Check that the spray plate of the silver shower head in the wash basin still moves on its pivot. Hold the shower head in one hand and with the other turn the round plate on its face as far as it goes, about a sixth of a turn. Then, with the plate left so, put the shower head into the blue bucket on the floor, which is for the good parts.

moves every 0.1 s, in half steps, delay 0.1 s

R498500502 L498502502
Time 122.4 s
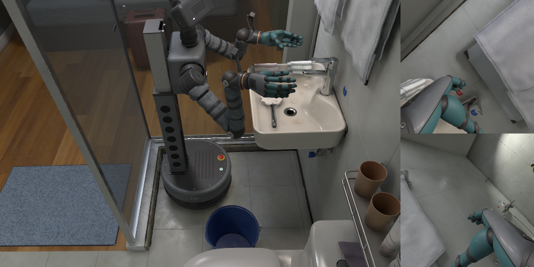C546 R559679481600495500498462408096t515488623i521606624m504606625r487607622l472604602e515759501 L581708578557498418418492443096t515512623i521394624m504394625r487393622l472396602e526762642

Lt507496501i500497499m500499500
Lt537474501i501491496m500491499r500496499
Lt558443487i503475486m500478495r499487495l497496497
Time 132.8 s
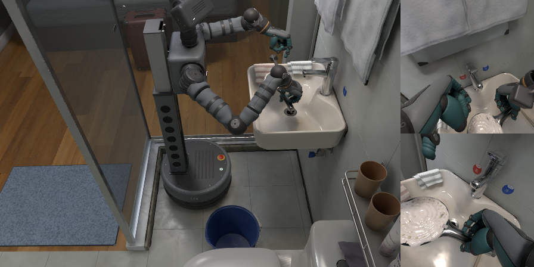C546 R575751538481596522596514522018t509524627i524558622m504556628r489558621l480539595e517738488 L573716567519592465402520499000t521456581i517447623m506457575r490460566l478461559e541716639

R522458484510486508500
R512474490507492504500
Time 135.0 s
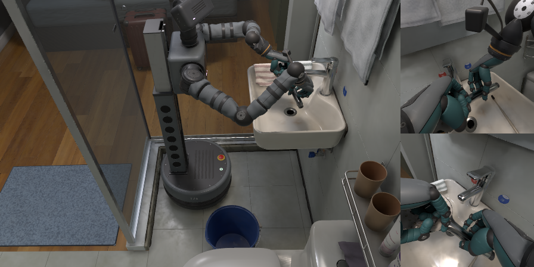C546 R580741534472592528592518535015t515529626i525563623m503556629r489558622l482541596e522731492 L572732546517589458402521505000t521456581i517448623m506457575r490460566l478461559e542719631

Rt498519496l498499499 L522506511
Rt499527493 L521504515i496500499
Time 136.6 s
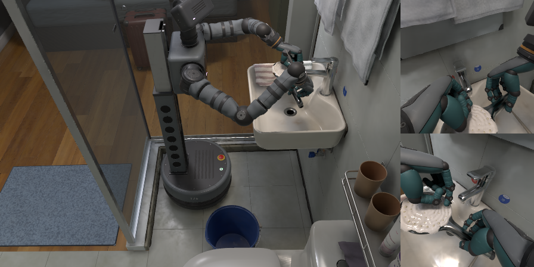C546 R580740534471592528592518536015t514529626i525562623m503555629r489558622l481540595e523731492 L584729556517589458402521505000t521456581i519457618m506457575r490460566l478461559e541719638

L501480496i496495502
Rt498518496l499500500 Li498498500
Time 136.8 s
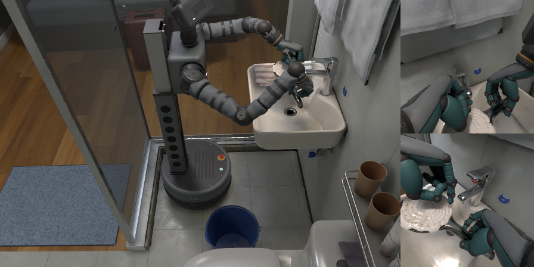C546 R580740534471591528592518535015t514529626i525563623m503556629r489558622l481540596e523731492 L584726555517589458402521505000t521456581i517453623m506457575r490460566l478461559e541717637

Rt499525494l499500499 Li498500500
hold
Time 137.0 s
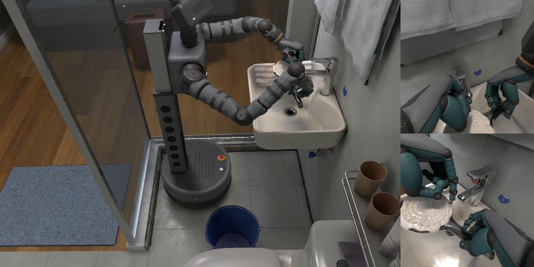C546 R580740534471591528592518535015t514528626i525562623m503556629r489558622l481540596e523731492 L585724554517589458402521505000t521456581i517450624m506457575r490460566l478461559e541716636

Rt501531492l498501501
R498500500t502537488l497503504 L496500501
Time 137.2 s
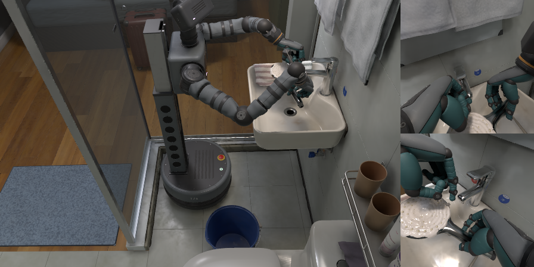C546 R580740534471591528592518535017t513524627i525559622m503554628r489556621l482539593e523731492 L585724554517589458402521505000t521456581i517450624m506457575r490460566l478461559e541716636

R496500489498504500500t504542485l496504506 L492494500498502502500
R495500474496508499500 L484488497493504505500
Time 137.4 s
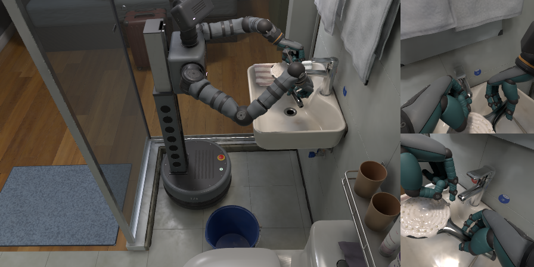C546 R580740534471591528592518535017t513525627i525559622m503554628r489556621l482539594e523731492 L585724554517589458402521505000t521456581i517450624m506457575r490460566l478461559e541716636

R492498451493514496500t500519496l499501501 L475480495488506510500
R488498430491520496500t502529491 L463470492485510515500
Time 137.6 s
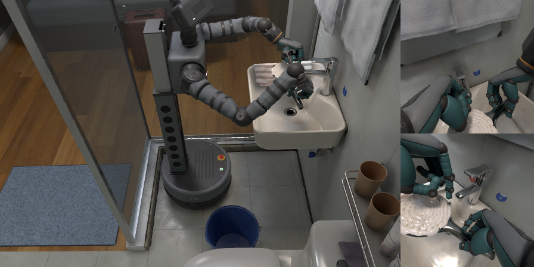C546 R580740531472592527593519532016t513526627i525561623m503555629r489557621l481540596e521731490 L583722554515588456402520506000t521456581i517450624m506457575r490460566l478461559e541716636

R486500413488526498500t504539486 L453462488480514518500
R484500403486528497500t505543483l499504503 L450456487477514520500
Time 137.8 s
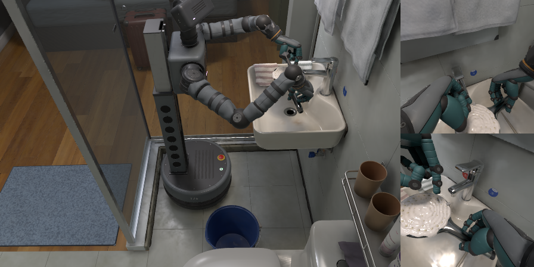C546 R579740524476594526595518525017t513525627i525560622m503554628r489556621l480538594e518731487 L579719553508586450401514508000t521456581i517450624m506457575r490460566l478461559e541716637

R479500397486528497500l500506505 L448456487475514521500
R475502397488526498500t504543482l498507506 L446456486475516521500
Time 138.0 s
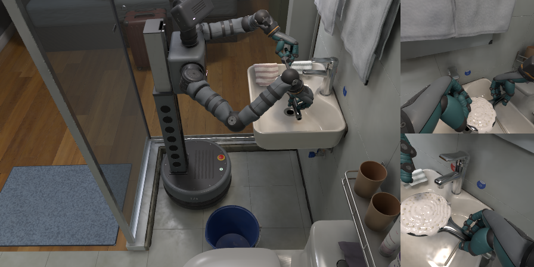C546 R578740516478595524597518516016t514526627i525560623m503554628r489556621l480538594e513730482 L575715551502583444401510512000t521456581i517450624m506457575r490460566l478461559e541716637

R473504398488522498500 L447456491475518521500
R470504400489520496500 L448454495477518522500
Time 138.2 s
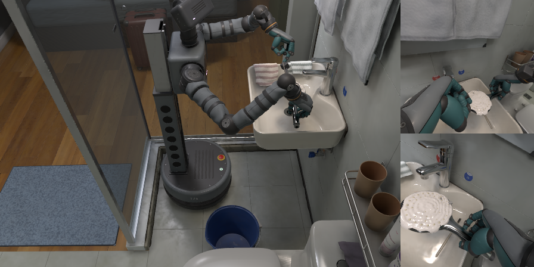C546 R575741501482596521598517502015t515529626i525562623m503555629r489557622l481540595e507729478 L567709549489576435402501518000t521456581i517450624m506457575r490460566l478461559e541716637

R468504399491520496500 L448452503477518522500
R466502399490520498500 L449452508477520522500
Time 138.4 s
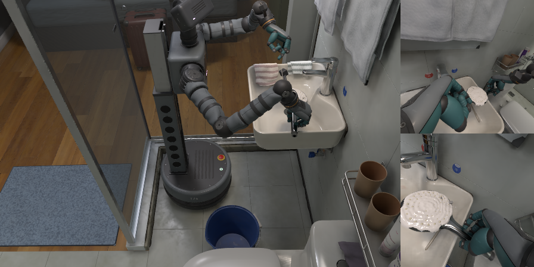C546 R572741490485597518599516494015t515529626i525563623m503555629r489558622l481541596e501728475 L561703548479568430403495525000t521456581i517450624m506457575r490460566l478461559e541717636

R468504401490520498500 L452452512475520519500
R468506401490520498500 L452454516475520519500
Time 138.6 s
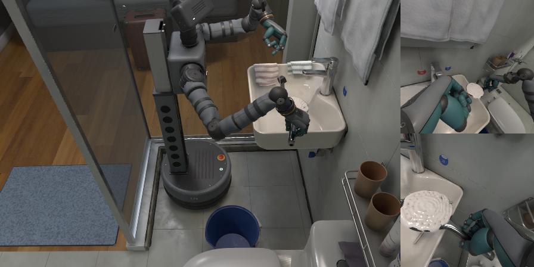C546 R569741481487598516598515488015t515529626i525563623m503555629r489558622l481541596e496727472 L557699548471562427405491530000t521456581i517450624m506457575r490460566l478461559e541717637

R467508403490520498500 L453454521475522519500
R468516411491520496500 L456456525475522519500
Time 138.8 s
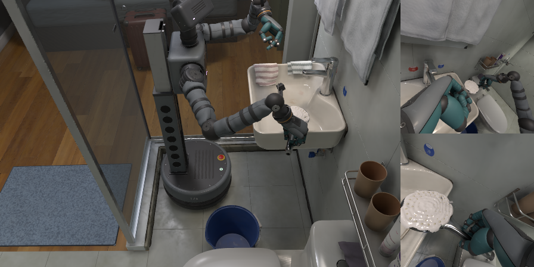C546 R565742467489599513597513478015t515529626i525563623m503555629r489558622l481541596e491726470 L550692550459550424410486540000t521456581i517450624m506457575r490460566l478461559e541719637

R466534427491518496500 L459458530475522519500
R465552444490518498500 L462460537476522517500
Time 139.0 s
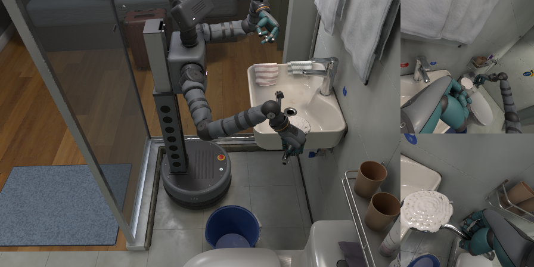C546 R562744457491599510595512470015t515529626i525563623m503556629r489558622l481541596e485724469 L545686552449540424414484549000t521456581i517450624m506457575r490460566l478461559e541721637

R463572462492516498500 L465466542476522517500
R463586474493514496500e433442498 L466470546474522517500
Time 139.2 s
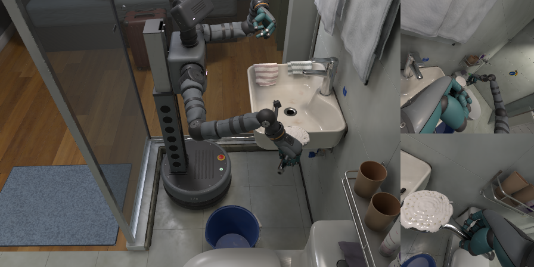C546 R558750450492599507593510463015t515529626i525563623m503556629r489558622l481541596e478721468 L540681556440529425420483557000t521456581i517450624m506457575r490460566l478461559e541723638

R461594482493514496500 L469476549472522515500
R458594487495514497500 L475484552473522513500
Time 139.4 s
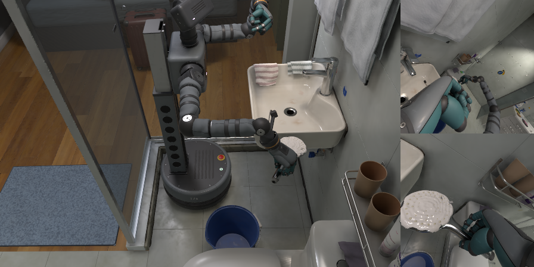C546 R554759446493600504590508458015t515529626i525563623m503556629r489558622l481541596e470714467 L537677561433518428426483565000t521456581i517450624m506457575r490460566l478461559e541727639

R450590494495514497500 L478494557471520512500
R441582500493514496500 L481508559469518510500
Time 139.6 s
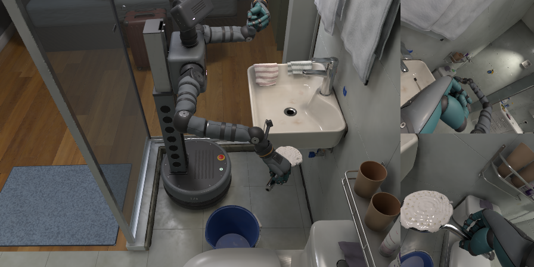C546 R550770445494600502588506453015t515529626i525563623m503556629r489558622l481541596e466710468 L534675567426507433432487572000t521456581i517450624m506457575r490460566l478461559e540732639

R430574512493514496500 L484526556470514508500
R422566520493516496500 L487540550470510506500
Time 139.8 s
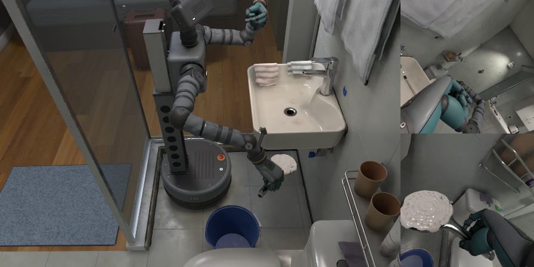C546 R544779444495600499586504448015t515529626i525563623m503556629r489558622l481541596e463706469 L532675573422496437438493578000t521456581i517450624m506457575r490460566l478461559e538739640

R417562525494516499500 L487554540474506505500
R414560529495516497500 L486566528479502502500
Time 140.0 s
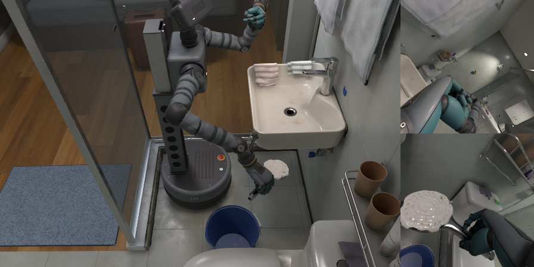C546 R535787446496600496582502443015t515529626i525563623m503556629r489558622l481541596e460703470 L530679579420487441441500580000t521456581i517450624m506457575r490460566l478461559e534749640

R414560529493516496500 L485572515484500501500e443576510
R415560527493514496500 L484574507486498499500e437568515
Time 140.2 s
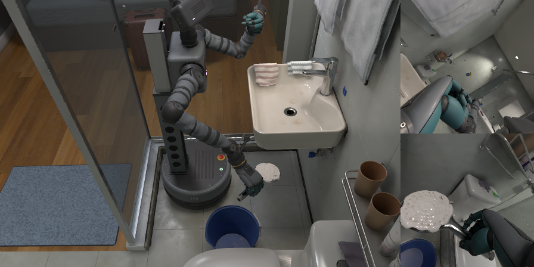C546 R526793449496600495579500439015t515529626i525563623m503556629r489558622l481541596e457703471 L529685582420481443441506581000t521456581i517450624m506457575r490460566l478461559e528759640

R419560526494514499500 L482576498490496498500
R423556525494514499500 L479574493495496497500
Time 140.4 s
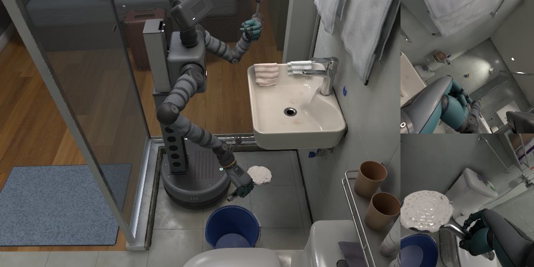C546 R516800452497600492576497435015t515529626i525563623m503556629r489558622l481541596e452705472 L528693583421478443440511580000t521456581i517450624m506457575r490460566l478461559e521766642

R439544520496510499500 L476572489497496495500
R456532515498508500500 L472572486497494495500
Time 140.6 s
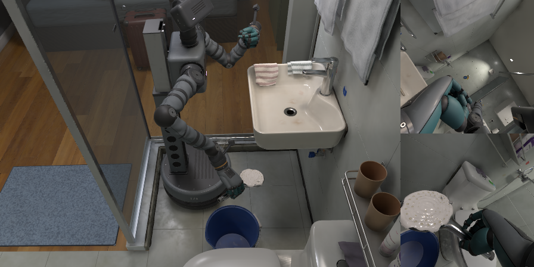C546 R510805454497599490573496432015t515529626i525563623m503556629r489558622l481541596e450708472 L526699582421477443439513578000t521456581i517450624m506457575r490460566l478461559e514773642

R474518509 L471570484497494495500
R487508503 L467568481499496496500e434528513
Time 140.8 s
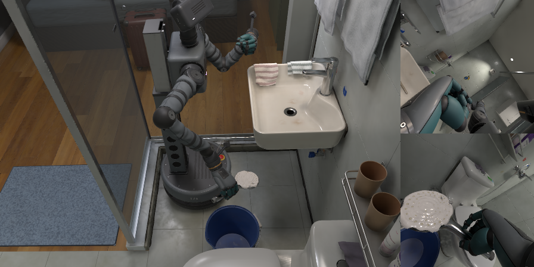C546 R503809456497599488570494429015t515529626i525563623m503556629r489558622l481541596e449709472 L523709580423478441437515576000t521456581i517450624m506457575r490460566l478461559e506778641

R496502501500500498500 L463566480499498496500e435522517
L461562482499496494500e434520504
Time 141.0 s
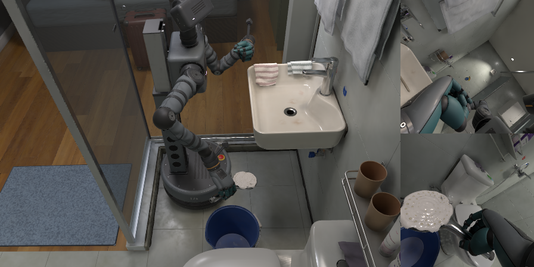C546 R502810456497599488569494428015t515529626i525563623m503556629r489558622l481541596e449709472 L519716578423478440436517575000t521456581i517450624m506457575r490460566l478461559e498782641

L459560479499496494500e432518494
L457560479501498494500e430514491
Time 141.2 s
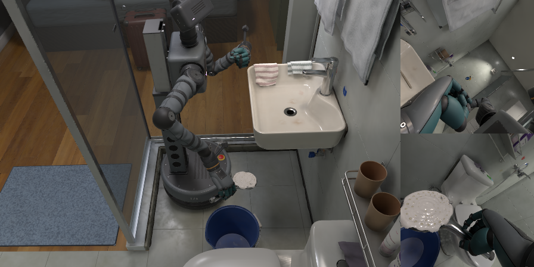C546 R502810456497599488569493428015t515529626i525563623m503556629r489558622l481541596e449710472 L516722576423479439436518575000t521456581i517450624m506457575r490460566l478461559e491784642

L454556478501498494500
L451552479499498494500
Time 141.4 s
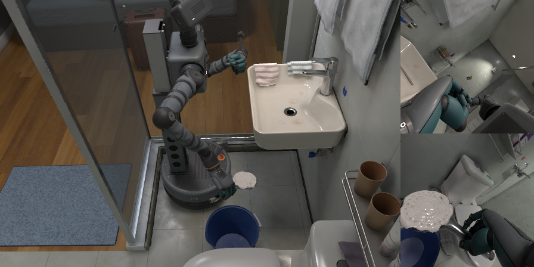C546 R502810456497599488569494428015t515529626i525563623m503556629r489558622l481541596e449709472 L511730573424481438435519574000t521456581i517450624m506457575r490460566l478461559e483786641

L455546482499498494500
L461540483499498496500e449496508
